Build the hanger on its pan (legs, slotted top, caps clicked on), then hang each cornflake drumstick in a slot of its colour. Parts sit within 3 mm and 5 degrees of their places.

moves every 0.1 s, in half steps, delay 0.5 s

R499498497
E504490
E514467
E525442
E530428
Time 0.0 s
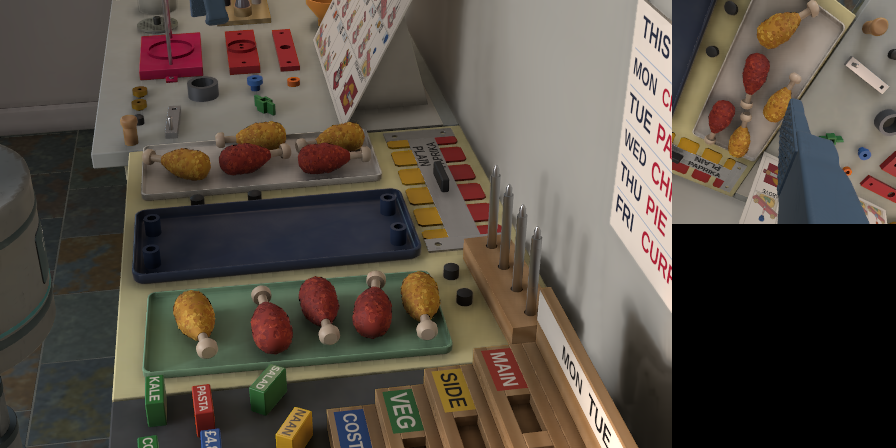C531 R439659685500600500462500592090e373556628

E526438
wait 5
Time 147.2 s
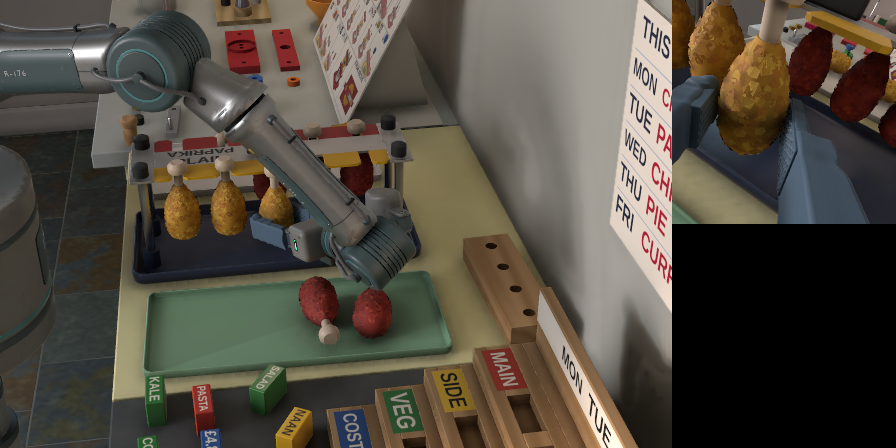C531 R477709604450525583585499552050e439633572

hold
R497496501
hold
R497498501500500500510
R497498501500500500508
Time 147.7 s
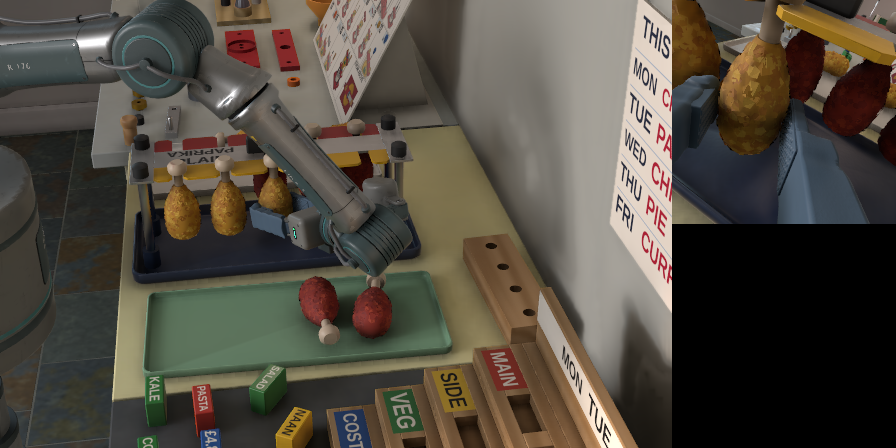C531 R476710613450525583585499552050e440630577

hold
hold
hold
hold
hold
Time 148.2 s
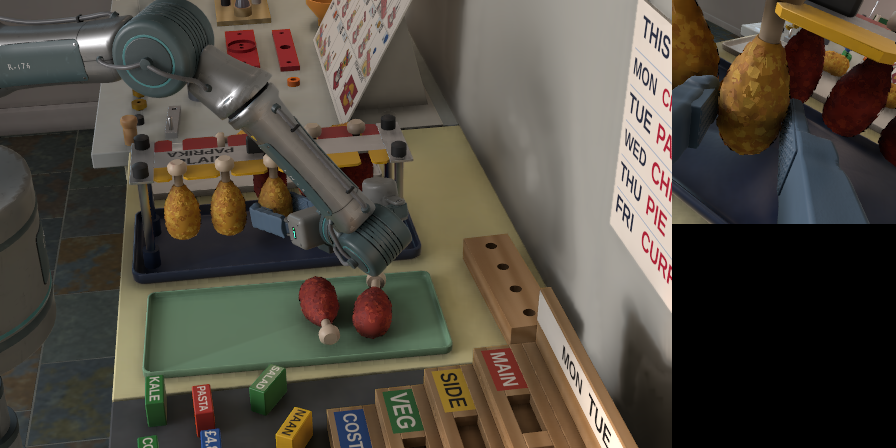C531 R476710613450525583585499552051e440630577

hold
R499496502
R504496498
R515496481
R524498459497502501503
R538500434486502500500
R546504420469502500500
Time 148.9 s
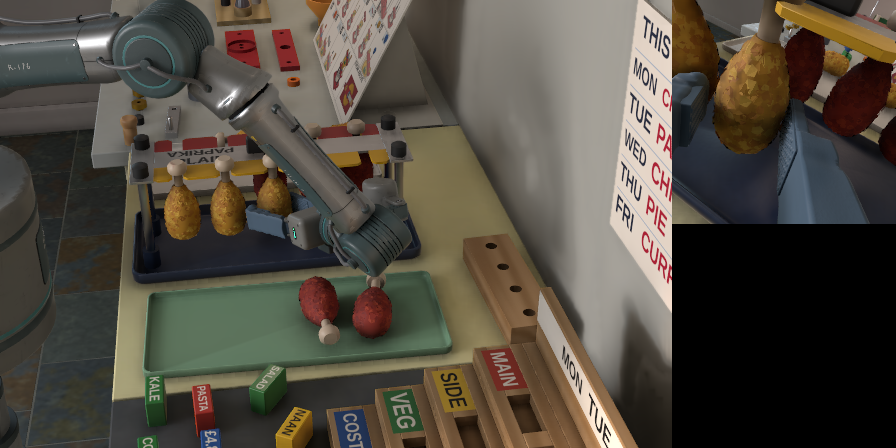C531 R476710613450525583585499552058e440630577

R548508424446502499500
R545512434427504498500
R546510432418508496500
R551508423415512493500
R557506411414516491500
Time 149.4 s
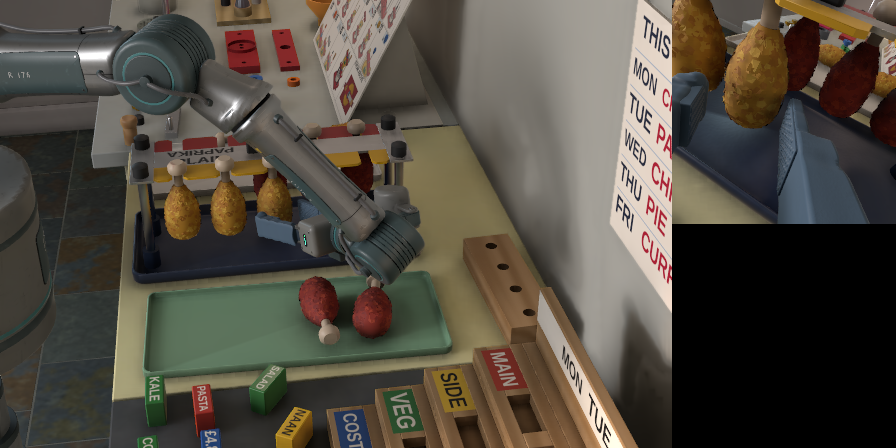C531 R482710605450528582586502551061e440636574

R560500406415518488500
R561490402415518485500
R559480406419518482500
R554484419429518482500
R543496435442514483500
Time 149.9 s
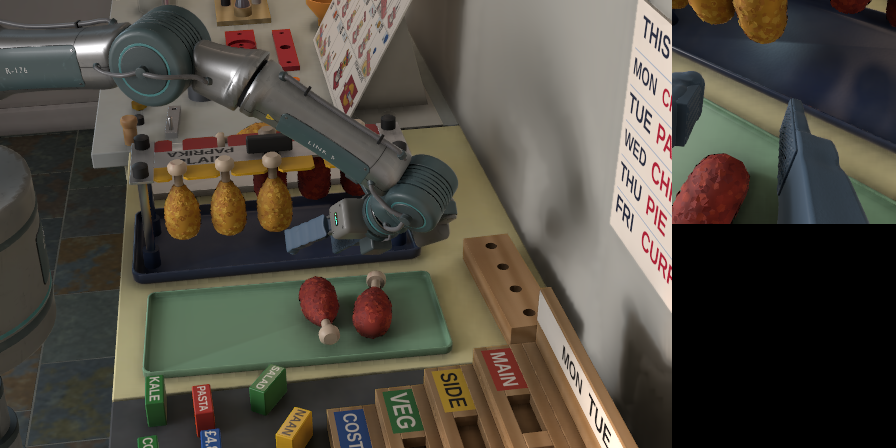C531 R495713585455570555589528537061e439631574

R526514460462508488500
R511522480482504493500
R500520494
hold
R496498502498498500500
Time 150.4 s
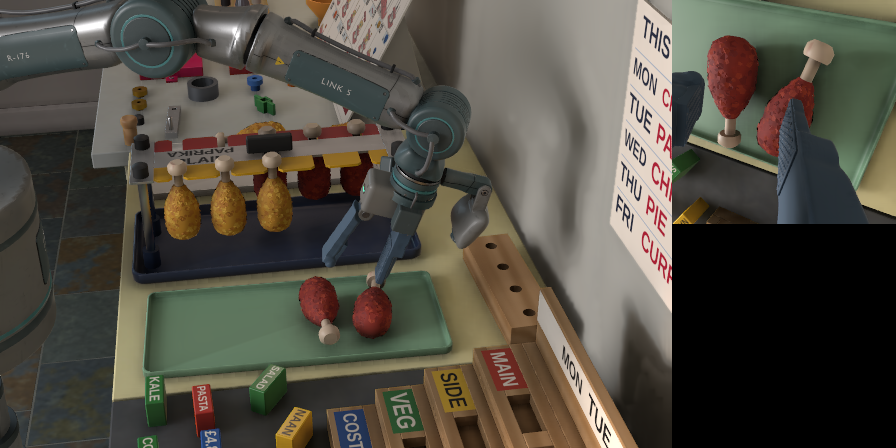C531 R510711562470595503595530500061e440625581

hold
hold
R496506502
R496516502
R496534504
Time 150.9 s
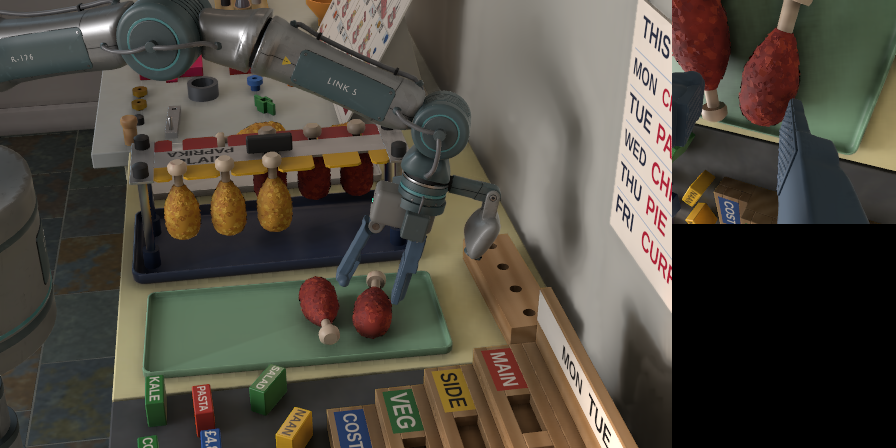C531 R514715556475596488597524491061e441626582

R496544502
R494540502
R492530502500500498485
R492510502
R494500502
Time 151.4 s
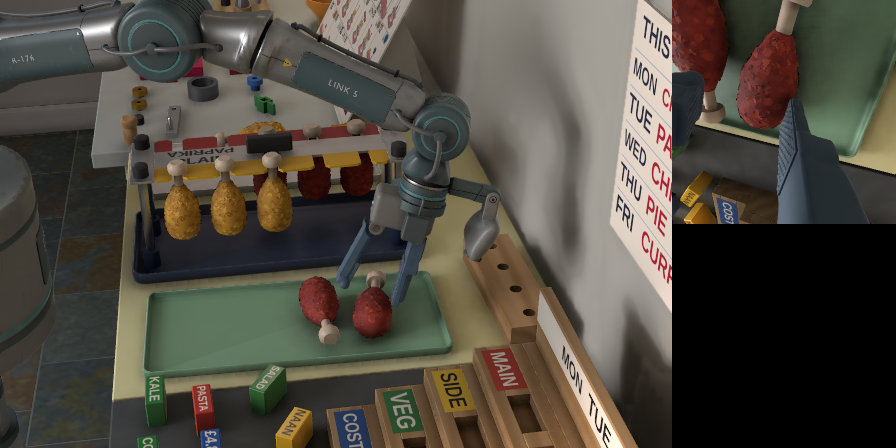C531 R514717556475596487597524491061e441628583

hold
hold
hold
R496496502500500500495
hold
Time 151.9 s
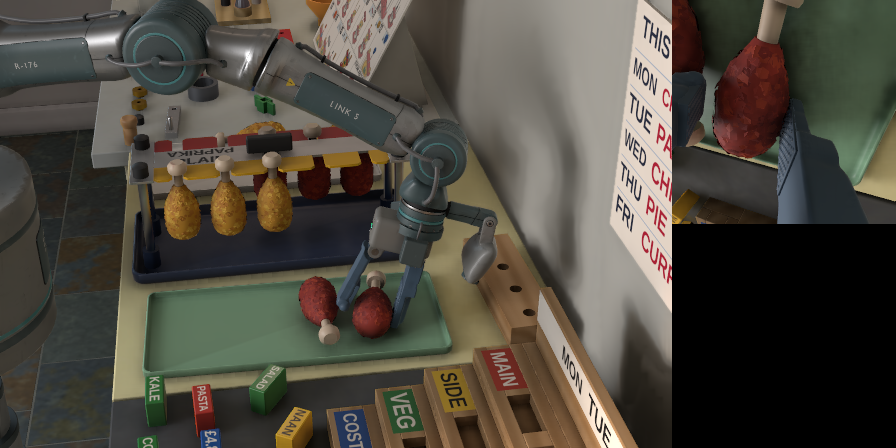C531 R514726556475596487597524492054e442631583

hold
R496482500
R496464502500498500500
R490434508496490500500
R483412519492476500500
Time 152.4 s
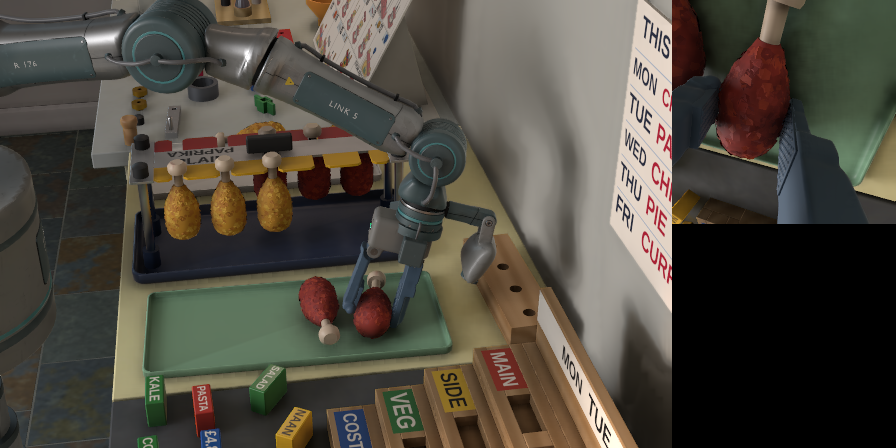C531 R514726557475596487597524492049e442631583

R475390531486458500500
R467382539480444501500
R460386550477434507500
R454396559475430513500
R447416570477428517500
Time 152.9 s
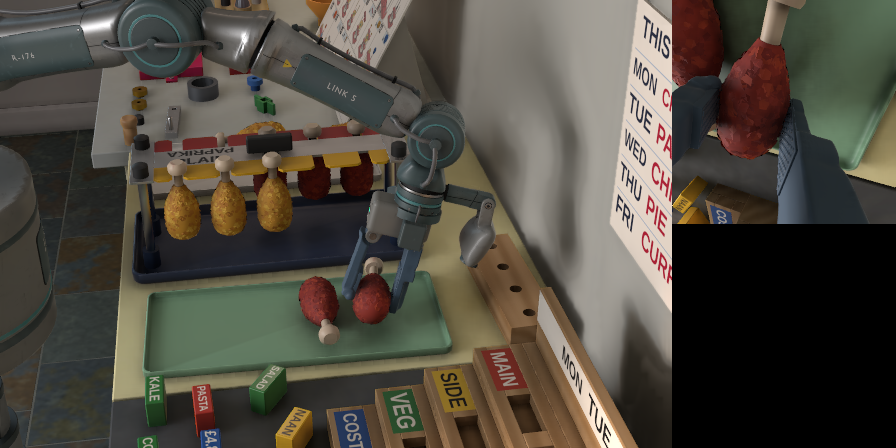C531 R513718557476596485597524496049e441626584

R440430579478428520500
R434444586477428525500
R429454590476430530500
R427464593475432533500
R426468595475434534500
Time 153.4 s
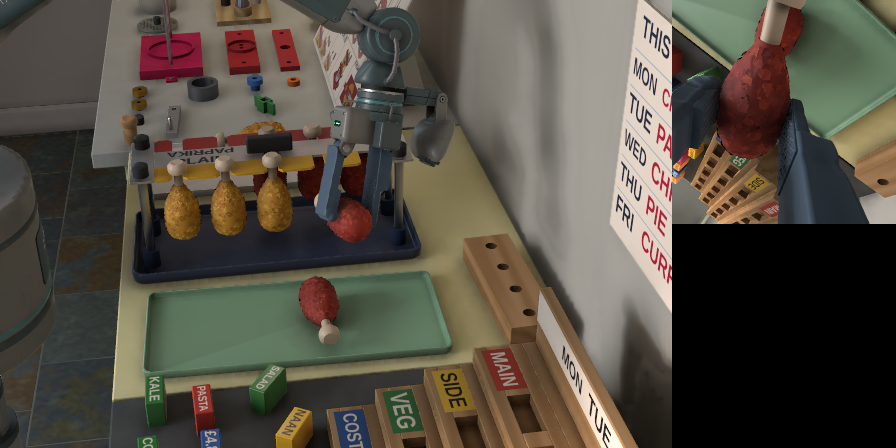C531 R504691569488589457585532541049e428593598

R425472599473436537500
R423476600472438541500
R423484598469442542500
R426490595468444545500
R429496590467446545500
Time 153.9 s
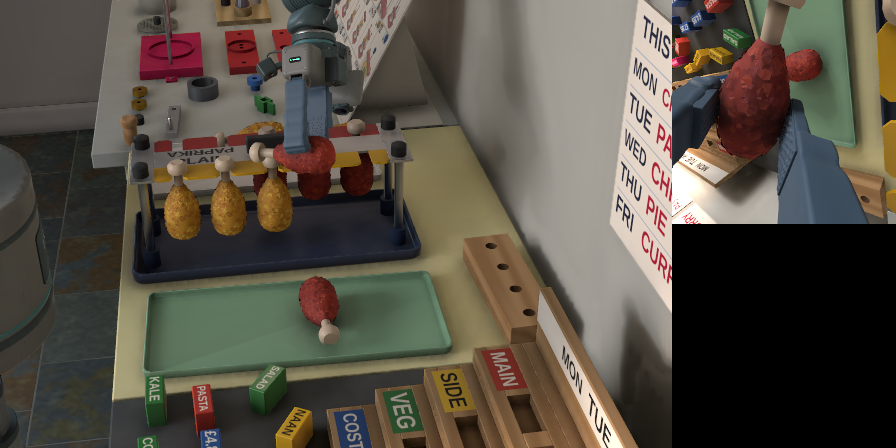C531 R487679592503577436536559572049e411575616

R431502583465448547500
R434510576463450548500
R438518570461452550500
R446530561458456549500
R452542552456458550500
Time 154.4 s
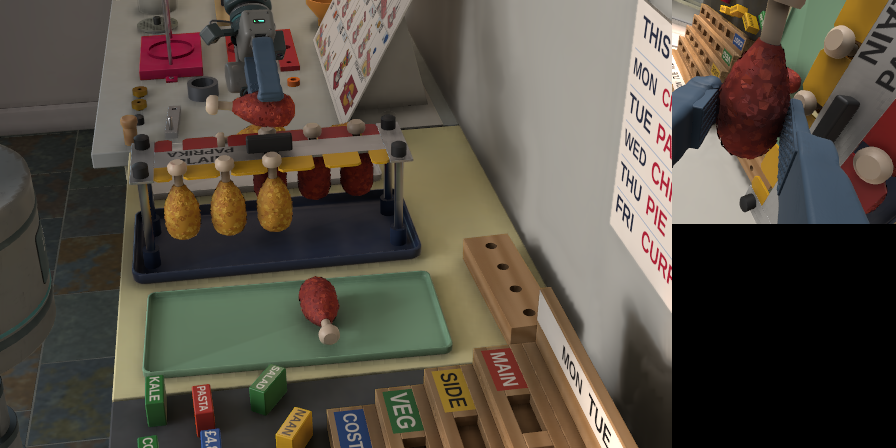C531 R468675617517560422473579555049e399569632

R460558540454458550500
R464572527455460551500
R471584513454462550500
R476588501452466549500
R483582482454472543500
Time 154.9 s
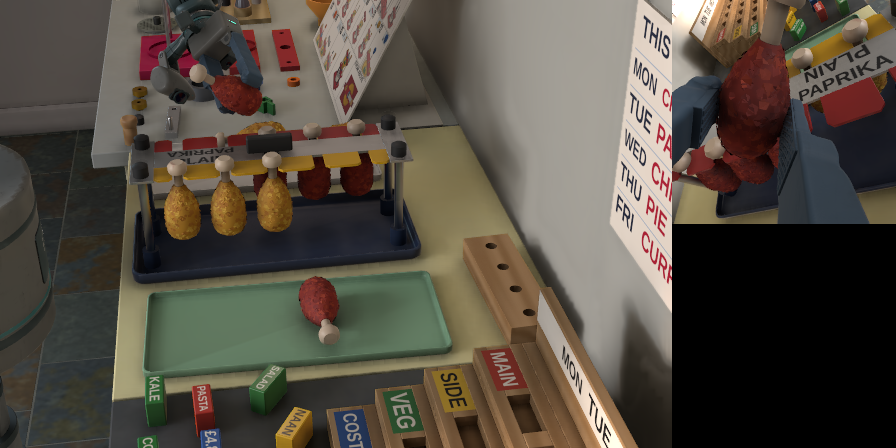C531 R452681637533539414423564500049e394577654

R487568468461478537500
R493542463476486523500
R497520465488494510500
R500504478
hold
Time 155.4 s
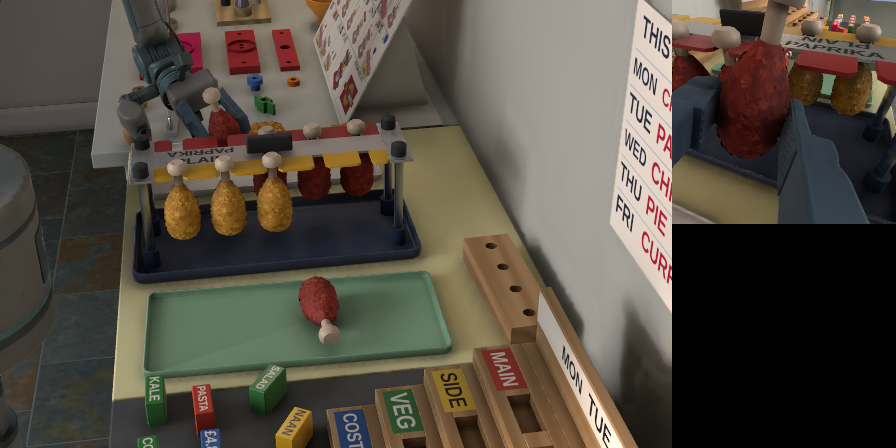C531 R445700641546521414412521457049e396594671

hold
hold
hold
hold
R501498494
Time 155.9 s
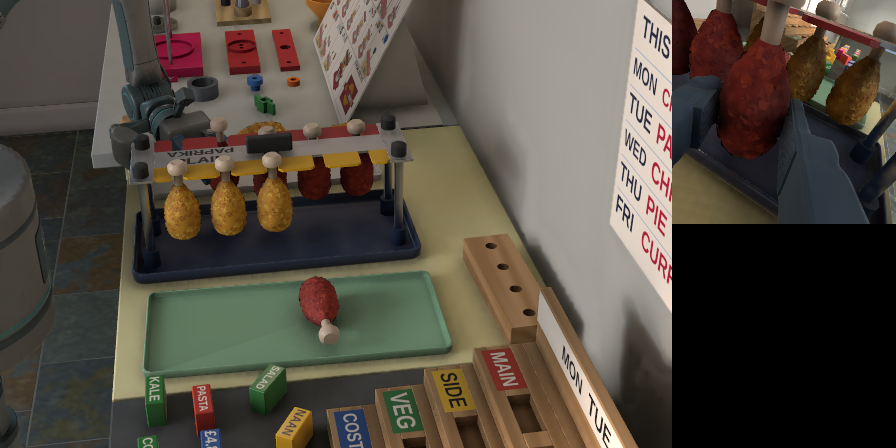C531 R445708634551514415414500448049e401606676

hold
hold
R499498497
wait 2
R501496487
R502494473
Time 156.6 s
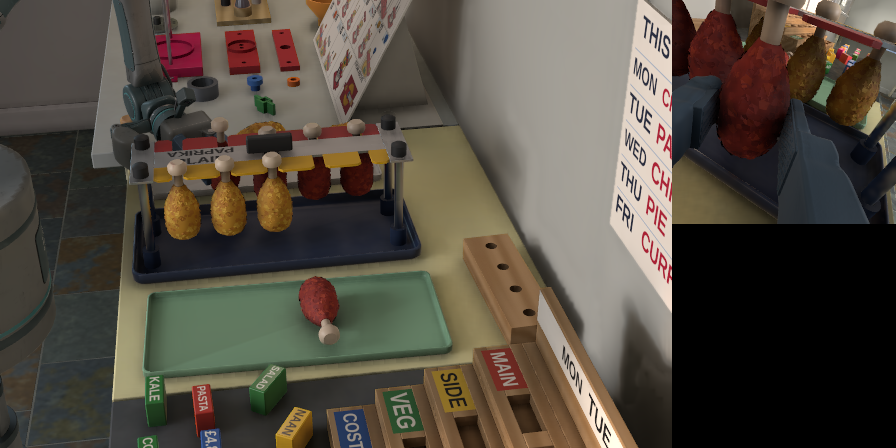C531 R445709634551514415414501449049e401606675

R506494459
R507496455
R504500460
R501504472
R499502486
R500500493
hold
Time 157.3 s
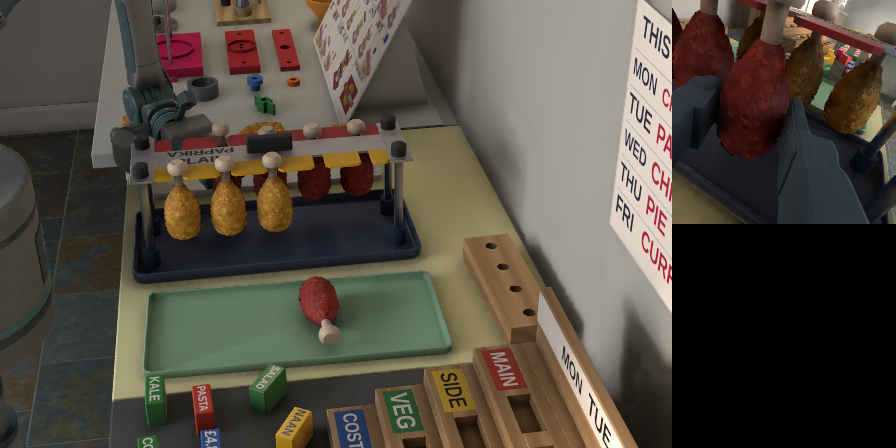C531 R446708628551514415414501449049e403605673

hold
R498498499500500500510
R498498499500500500508
hold
hold
hold
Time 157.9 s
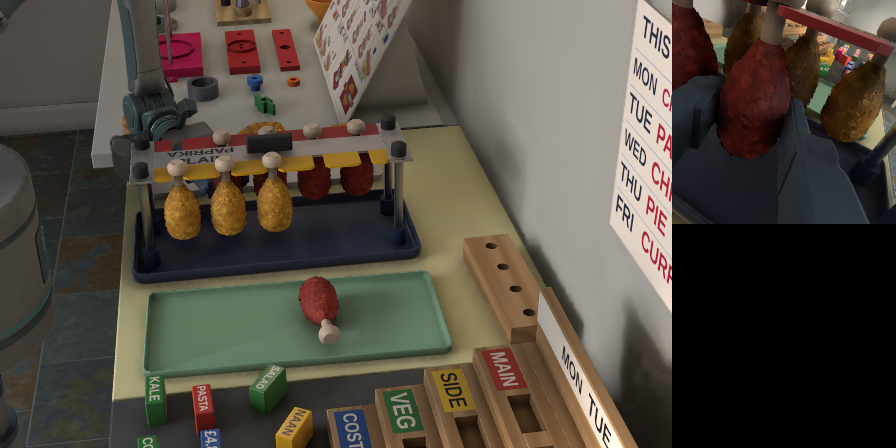C531 R447709623551514415414501449049e406606670

hold
R497498498
R491498499
R483498515
R475498536502498501504
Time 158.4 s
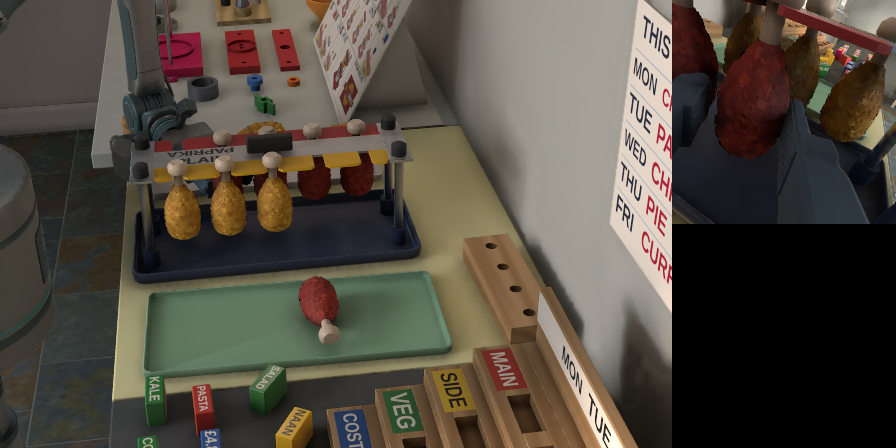C531 R447709624551514415414500449057e406606671

R468494558503498507500
R470490569507496514500
R493484560515488531500
R524476545522478547500
R557474538528470560500
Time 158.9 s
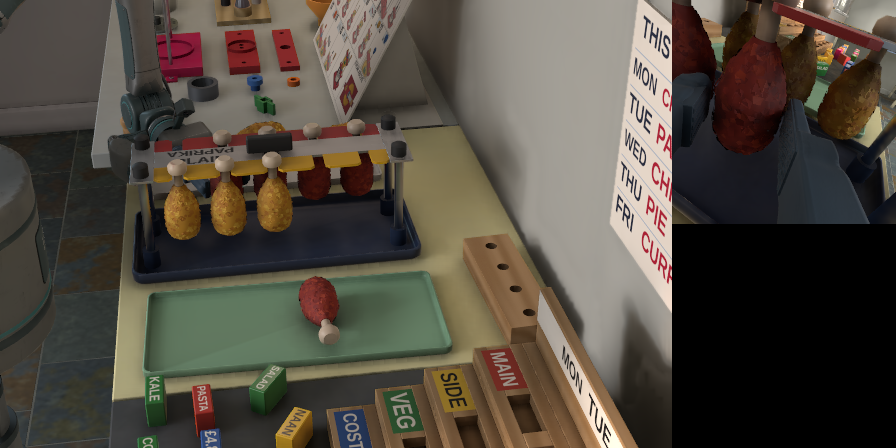C531 R445709626551514415414500448057e403606673

R578478544532466563500
R595486557533466560500
R602492567532468554500
R604498572528470547500
R599500570528470541500
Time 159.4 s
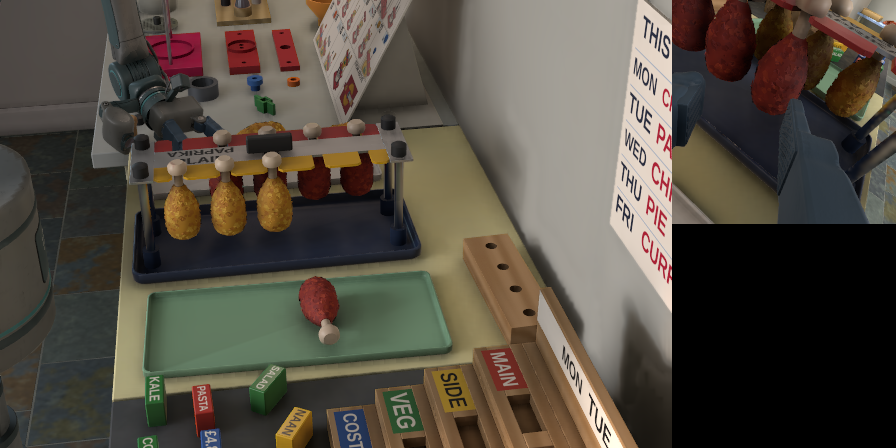C531 R442706640554532422420488441061e394594671

R592504568527466535500
R586506567526464532500
R578510567525458527500
R572514568525454522500
R565520568522448515500
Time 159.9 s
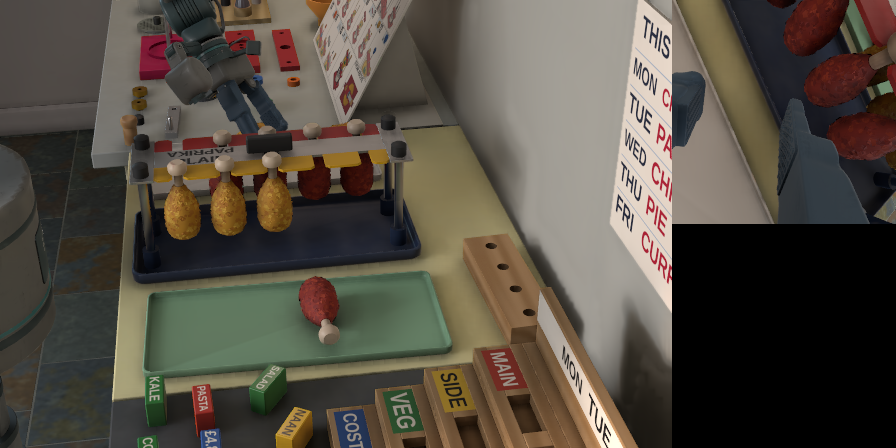C531 R466703655544575450451474417061e397577651

R558524567521442509500
R551528563520442502500
R544530555518448498500
R528530541513462497500
R516526523507476496500
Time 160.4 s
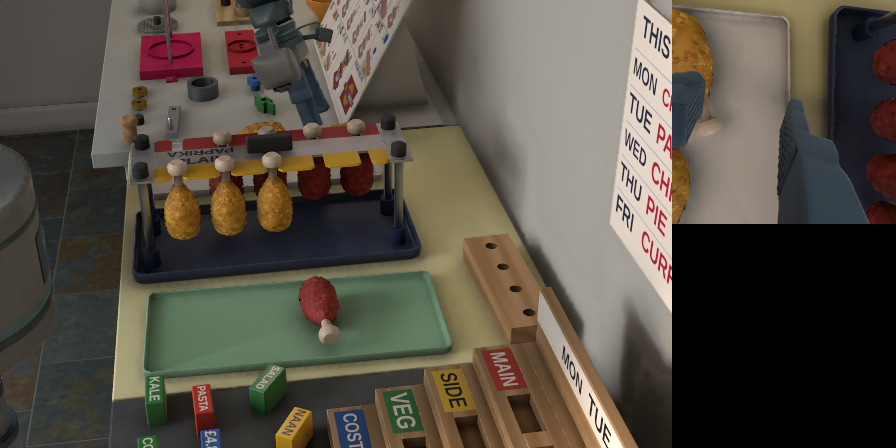C531 R490705674532593484493486401061e409584645

R503516510
hold
R496500500502500501500
hold
hold
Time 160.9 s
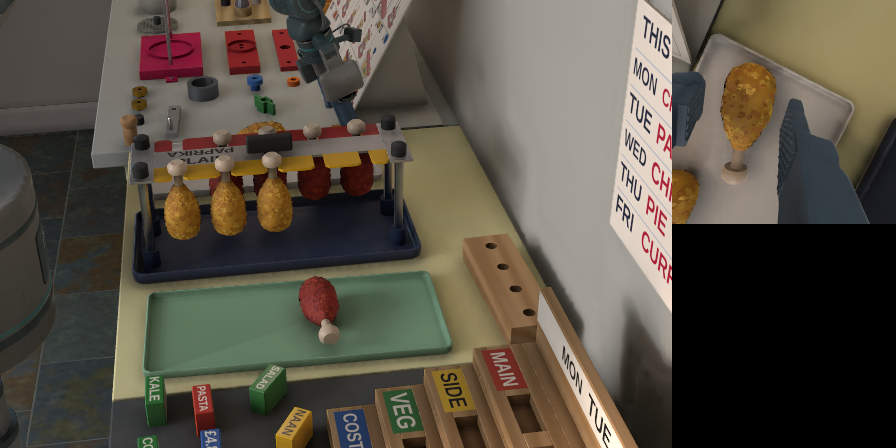C531 R501711688532594510533498406061e416591644

hold
hold
R496498499
R496498500
hold
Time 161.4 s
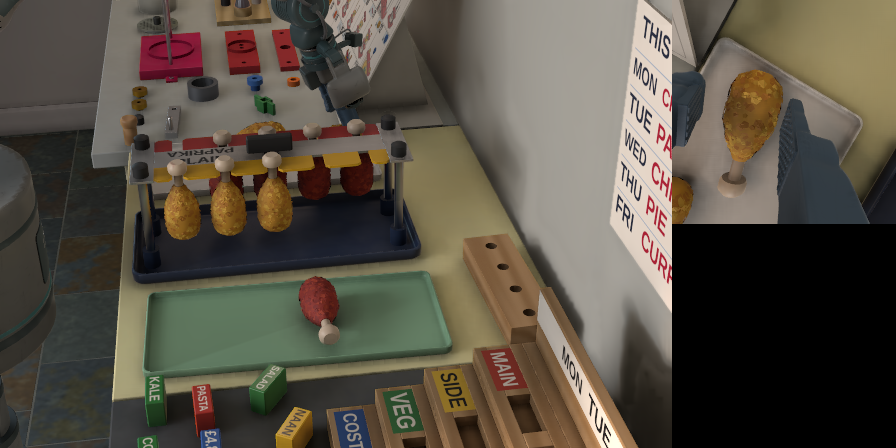C531 R502714689532594513537500407061e417592644

hold
hold
R499506497
R501518498
R501534496
R501544496
